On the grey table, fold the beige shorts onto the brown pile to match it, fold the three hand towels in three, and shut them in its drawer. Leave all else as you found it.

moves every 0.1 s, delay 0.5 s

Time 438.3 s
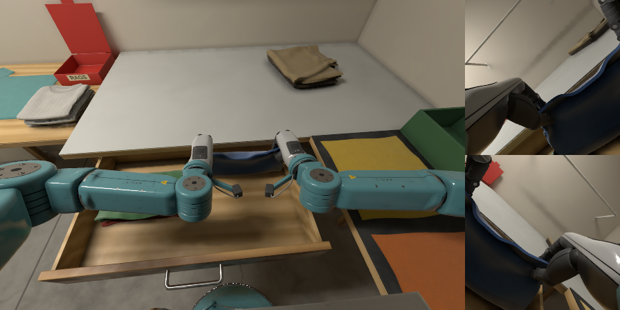C552 R533611340495584553491446584002t517533625i522550626m507551626e610571283 L481611336495585553509553416002t516467626i521451625m502450625e413574285 E495552

R502510489497500499500 L501509489497500500500
R502510489497500499500 L501509489497500500500e501503499
R501509489496500500500e500501500 L501509489496500499500e501502499
R501509490496500500500 L501509490496500499500
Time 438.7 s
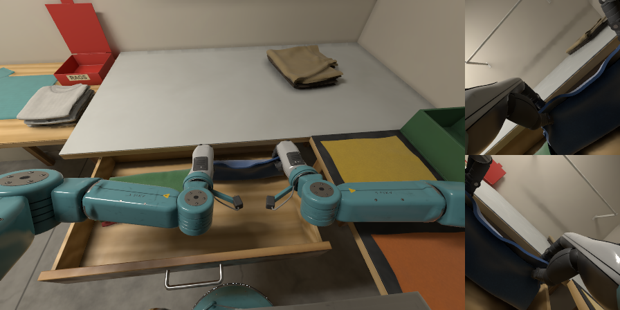C552 R533616335494585552491447585002t517533625i522550626m507551626e610574280 L482616331495585552509552415002t516467626i521451625m502450625e413577284 E495552

R501509490496500499500 L501510490496500500500
R501510489495500499500 L501510490495500500500
R501510490494500500500 L501510490494500500500
R501511491494500500500 L500510490495500499500
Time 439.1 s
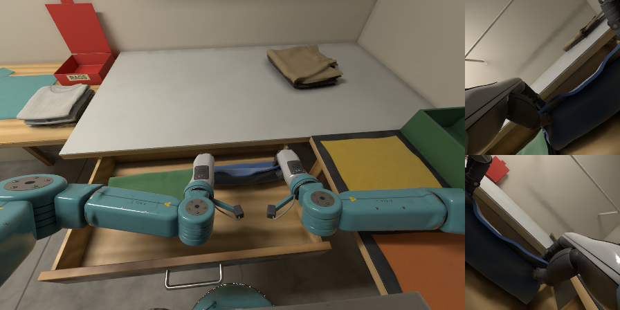C552 R534619330495587549491451587002t517533625i522550626m507551626e610575279 L482619327495587549509549413002t516467626i521451625m502450625e414579283 E495552

R501511492495500499500 L501510491495500499500
R501511492495500499500 L501511492494500500500
R501510493494500499500 L501511494494500500500
R500509495494500500500 L500510495494500499500
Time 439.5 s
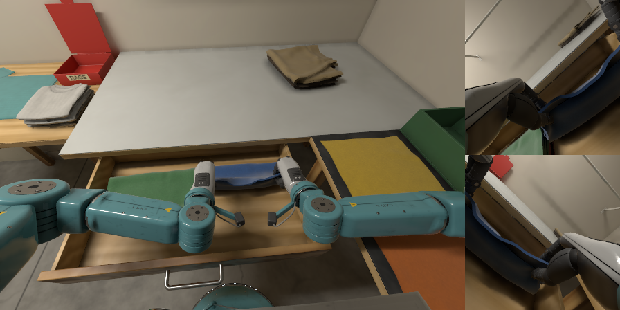C552 R534623326496591542491458590002t517533625i522550626m507550626e611576278 L482623322496591542509542410002t516467626i521451625m502451625e414581281 E495552

R500508496494500500500 L500508496495500499500
R500508497495500499500 L500507497495500500500e500499501
R500506498497500499500 L500506498496500500500e500498501
R500504499498500500500 L500505499e500499500
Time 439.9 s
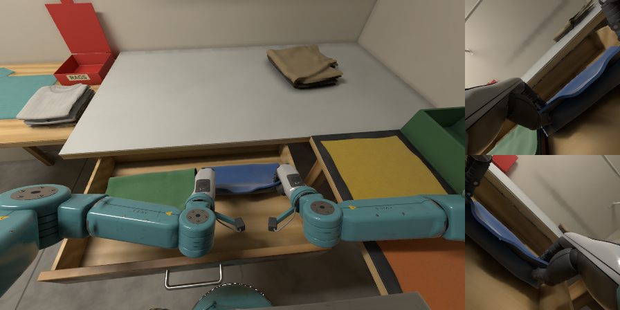C552 R535628322497594535491465593002t516533625i522550626m507550626e611576277 L483628318496594535509535407001t516467626i521451625m502451625e414583280 E495552

R500502499 L500502499499500500500
hold
hold
hold
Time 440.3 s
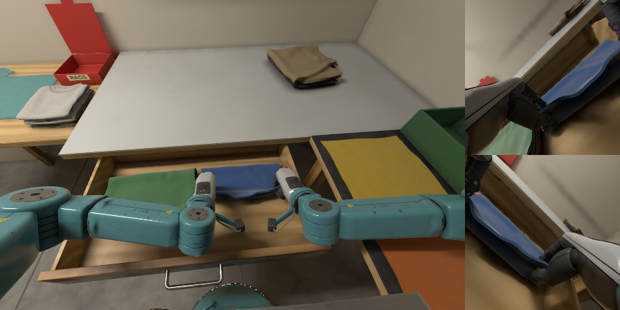C552 R535632320497596528491472595002t516533625i522550625m507550626e610577278 L483632317497596528510528404001t516467626i521451625m502451625e414583279 E495552

hold
hold
R500499500
hold
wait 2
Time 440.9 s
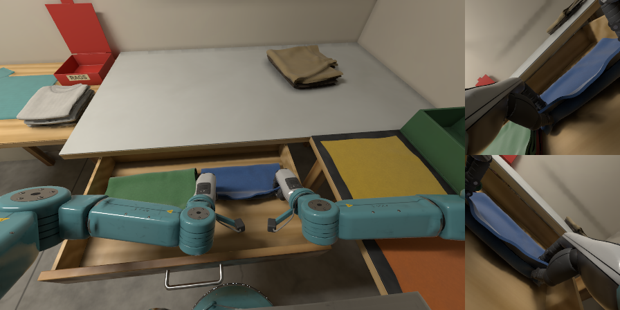C552 R535632320497596528491472596002t516533625i522550625m507550626e610577278 L483632316497596527509528404001t516468626i521451625m502451625e414583279 E495552

R501502498497500500500t503534485i497479489m498490494 L500502498498500499500t503463483i497520489m503508495
R501503496495500499500t500516494i499497497m498503498 L500504496495500499500t501482493i499503498m502496499
R500503497495500499500t499495499i500517501m499520501 L500504496495500500500t500505498i500482500m501484500
R500502498496500500500t499486499i500522500m501523500e500496504 L500502498496500500500t499514499i500477500m501476501
R500501498496500500500t499483500i499520499m501520500 L501500498496500499500t499517499i500479499m501478500
R500499497495500500500i499515499 L501499497495500499500t499513500i500485499m501487500
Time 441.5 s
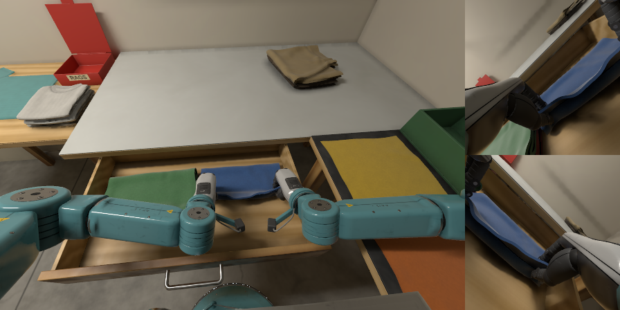C552 R535632320497596527491473596002t516533625i522550625m506550626e610577278 L483632316497596527510527404001t516468626i521451625m502451625e414583279 E495552

R500498497495500499500t500496501i500506500m500503500 L500499497495500500500t500504500i500494500m500496500
R500498497495500499500i500501500 L500498497495500500500i500499500
R500498497495499500500t500501500 L500498497495500499500m500501500
R500498497495499500500 L500498497495500499500i500501500m500501500
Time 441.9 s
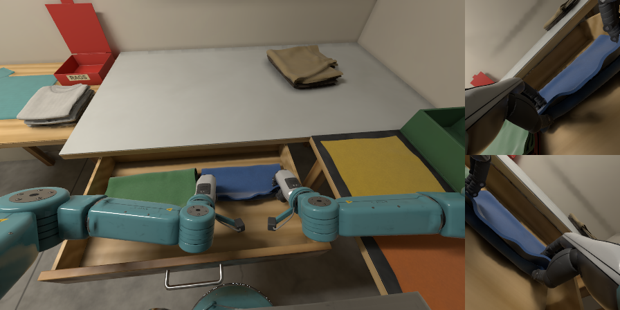C552 R535633318498598520491480598032t515523624i521569626m504572625e610575279 L483633314498598520510520402032t515477624i521430625m504429625e413583279 E495552

R501499497495500499500 L500499497495500500500
R501499497494500499500 L500499497494500500500
R500499496494500500500 L501499496494500500500
R500499495495500500500 L501499495495500499500
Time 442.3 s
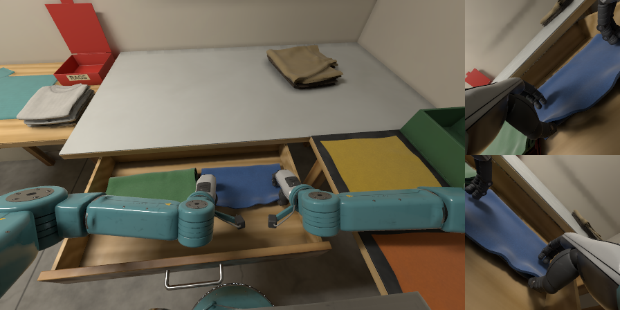C552 R535633317499599512490488599041t515519625i521575625m504575625e610574280 L483633313499599512510512401041t515481624i521425625m504425625e413583279 E495552

R501499495494500499500 L500499495494500499500
R501499495492500499500 L500499495492500499500
R500499495490500499500 L500498495490500499500e500495504
R500498494491500499500 L501498494491500500500
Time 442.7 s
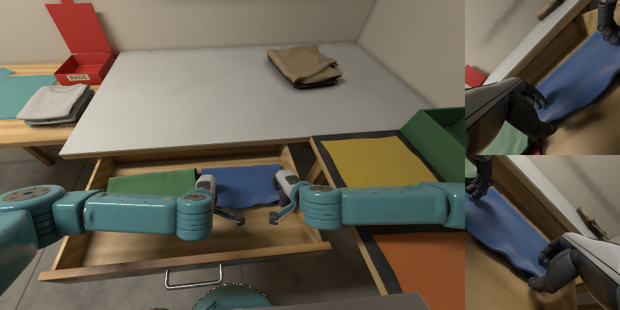C552 R535632315500600505490495599041t515519624i521575625m504575625e611573281 L483632311499600505510505401041t515481624i521425625m504425625e413582280 E495552

R501497493494500499500 L501498493494500500500
R501498490 L501498490
R501499489499500500500 L501498489
R501499489 L501499490
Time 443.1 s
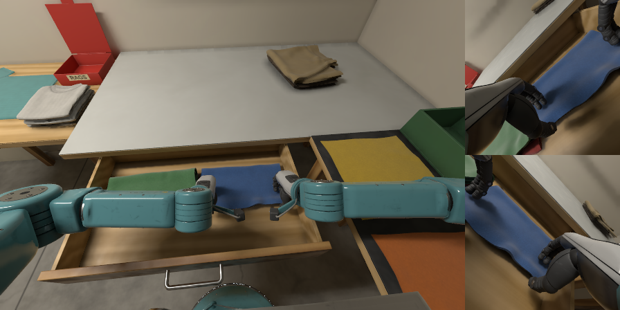C552 R536632312500600495490505599041t515519624i521574625m504575625e610571282 L484632308501600495510495401041t515481624i521425625m504425625e412581280 E495552

R501498490 L501499490499500500500
R501497490499500500500e501497500 L501497490
R500492495 L501491495
R500485503 L500486503
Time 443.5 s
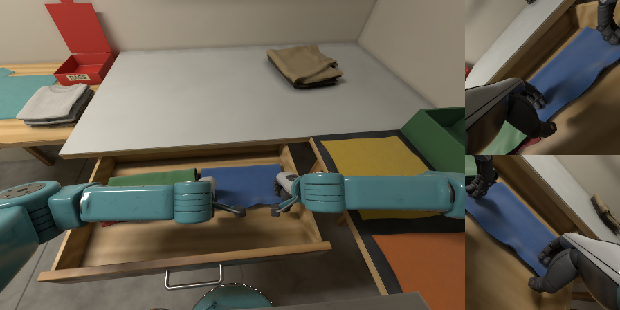C552 R536631309502599487490513599041t515519624i521574625m504575625e611571282 L484631305501599487510487401041t515481624i521425625m504425625e413581280 E495552

R499481514502500500500 L499481514501500500500
R498479522504500500500 L498479522503500500500
R497478526504500500500 L497478525505500500500e498483510
R497480524504500501500 L497479524505500501500
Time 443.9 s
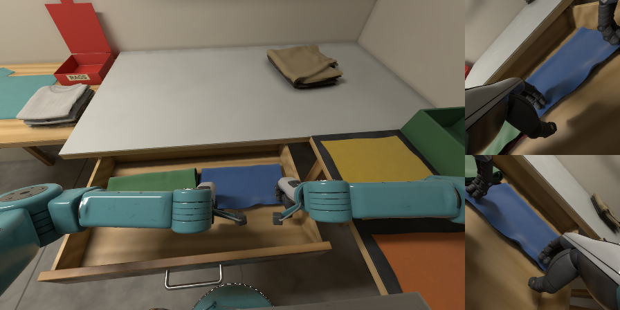C552 R536629304501599486490514599041t515519624i521574625m504575625e612570282 L485629301501599487510486401041t515481624i521425625m504425625e413582280 E495552

R498487515503500501500 L498487516
hold
hold
R500500500
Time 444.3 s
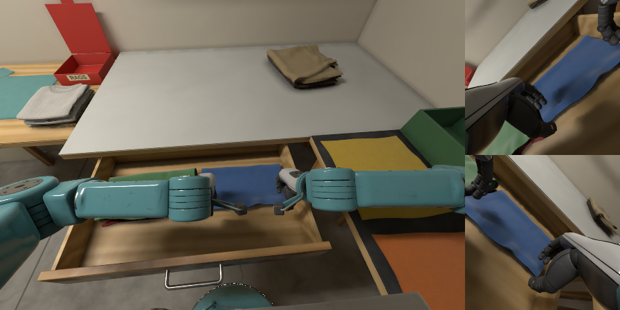C552 R536620313501600491490510599041t515519624i521574625m504575625e611566285 L484620309501600491510490401041t515481624i521425625m504425625e413577283 E495552

L500500500
R500496503502500500500 L500497501
R500492505505500500500 L499493502501500500500
R500489507508500501500 L499489503
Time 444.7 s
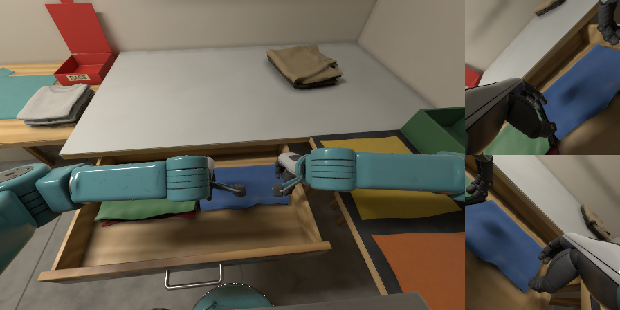C552 R535617317500600493490507599041t515519624i521574625m504575625e611565286 L483617313501600493510493401041t515481624i521425625m504425625e413574285 E495552

R500486509510500501500 L498487503501500500500
R500484511512500501500 L498485504501500500500
R500483512514501501500e502496500 L497485505501500500500
R500485510514500501500 L497485505501500500500
R500487509515500501500 L497486504501500500500
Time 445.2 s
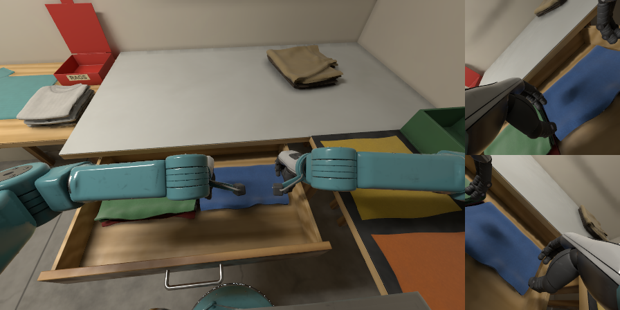C552 R535615318500600498490502599041t515519624i521574625m504575625e611564285 L483615313501600494510494401041t515481624i521425625m504425625e412573285 E495552

R500491508515500502500 L497488504501500500500
R501494507515500502500 L497489504502500500500
R501496506515500501500 L497491503
R500497505515500501500 L497491502
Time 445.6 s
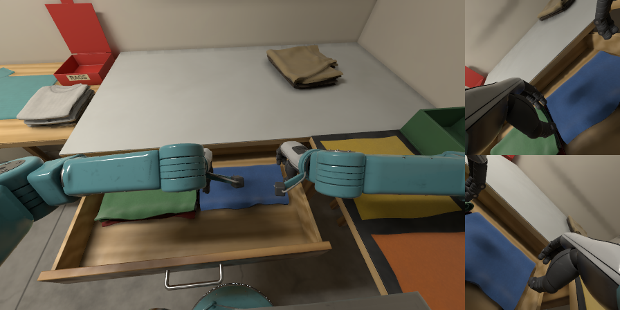C552 R535608324498599517490483598041t515519624i521574625m504575625e612563285 L482609315501600495510495401041t515481624i521425625m504425625e412570287 E495552

R500497505515500501500 L497492503501500500500
R501497504514500502500 L497493503
R501498503513500502500e501506496 L497494502501500501500
R501499502512500501500 L497495501501500501500e497494502
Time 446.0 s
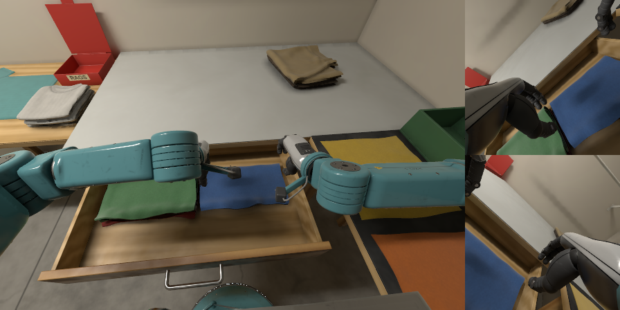C552 R535604328496592538491462592041t515519624i521574625m504575625e613566282 L481604317501600497510497401041t515481624i521425625m504425625e411568287 E495552

R500500501511500501500 L497497501501500500500
R500500500509500501500 L497498501
R500501500506500500500 L498499500
R500501500504500500500
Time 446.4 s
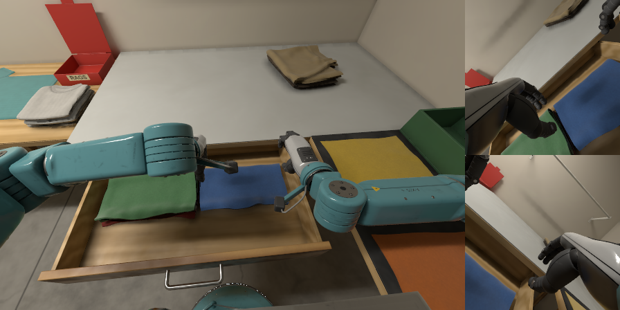C552 R535602330494582557492443582041t515519624i521574625m504575625e613569280 L479601318501600498510498400041t515481624i521425625m504425625e410567288 E495552

R500500500503500500500
hold
hold
hold
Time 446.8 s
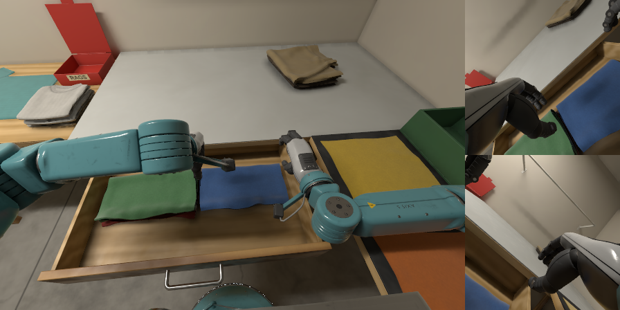C552 R535601331493572569493431572041t515519624i521574625m504575625e613572279 L478599318500600500510500400041t515481624i521425625m504425625e409565288 E495552

B499503500
B495511500
B491521500
L498499499 B486531501
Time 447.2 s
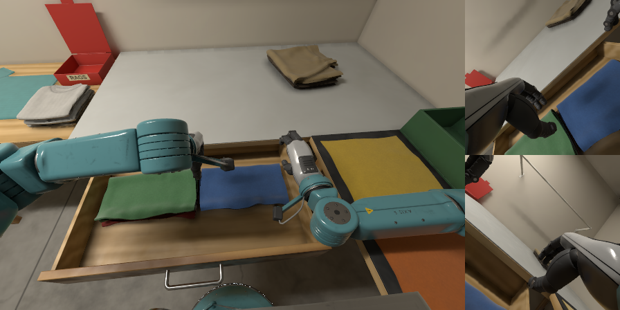C552 R535601331493570571493429570041t515519624i521574625m504575625e613572278 L478599318500600500510500400041t515481624i521425625m504425625e409565288 E495552

R499500500 B482541501
B478548500
B476553500
B475556501
B475557501
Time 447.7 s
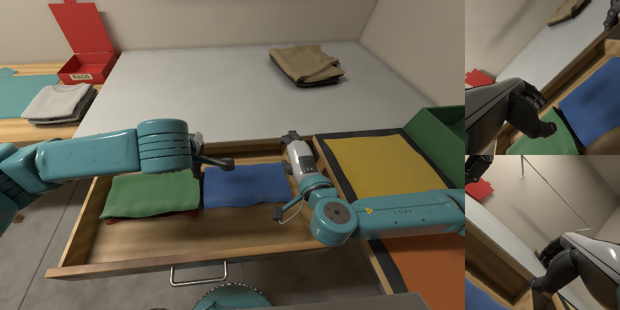C552 R535601331493571570493429570041t515519624i521574625m504575625e613572278 L478599318500600499510499400041t515481624i521425625m504425625e408565287 E495552

B475555501
B476552501
B479547500
B482540500
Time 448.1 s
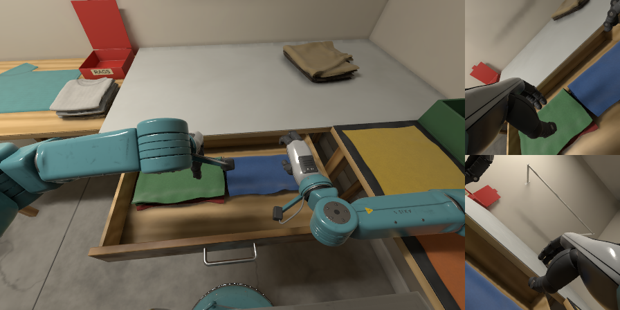C552 R535602331493571571493429570041t515519624i521574625m504575625e613572278 L478599319500600500510500400041t515481624i521425625m504425625e408565288 E495552

B486531501
B491521501
B496510500
hold
